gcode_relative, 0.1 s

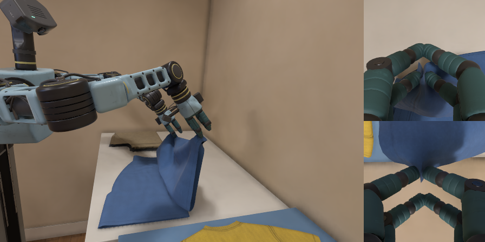R 632 -260 276, 59 -1 -80, 1 100 0, 0, tips 18 -11 128, 19 5 127, -19 5 126, -19 -5 126. L 637 68 159, 59 5 -80, 8 -100 0, 0, tips 19 3 130, 19 -5 132, -19 -10 129, -19 7 129. Base. Camera 345 -907 492, 30 92 -26, 96 -29 7

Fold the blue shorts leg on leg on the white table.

T1 G91 G1 X6.7 Y-0.5 Z0.1 A0.0 B0.0 C0.0 S0.0
T2 G91 G1 X6.4 Y0.2 Z0.5 A-0.4 B-0.3 C0.1 S0.0
